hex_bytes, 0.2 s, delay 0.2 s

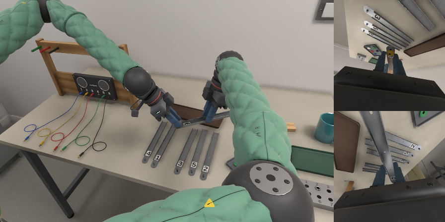R 106 533 645, -33 94 -8, 24 0 -97, 23. L -3 522 618, 56 83 1, -1 0 100, 21. Camera 679, -5 61 79, 100 8 0

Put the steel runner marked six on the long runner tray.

800800800800800800FFE814801820800800800DA2
